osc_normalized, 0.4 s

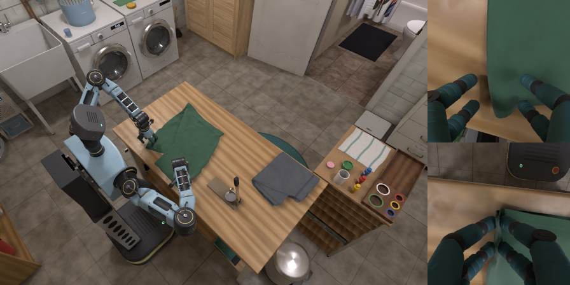R 301 -259 33, -1 1 -100, -13 99 1, 0, tips 19 -8 132, 19 8 133, -19 5 132, -19 -10 133. L 345 113 31, 0 0 -100, 38 -93 0, 49, tips 19 33 131, 19 -33 131, -19 -32 131, -19 33 131. Base. Camera -21 -810 1334, 41 40 -82, 70 -71 1

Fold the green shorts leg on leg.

[0.000, 0.000, 0.000, 0.000, 0.000, 0.000, 1.00, 0.000, 0.000, 0.000, 0.000, 0.000, 0.000, 0.000, 0.000, 0.000, 0.000, 0.000, 0.000, 0.000, 0.002, -0.053, 0.000, 0.000, 0.000, 0.11, 0.000, 0.000, 0.000, 0.000, 0.000, 0.000, 0.000, 0.000, 0.000, 0.000, 0.000, 0.000, 0.000, 0.000, 0.000]
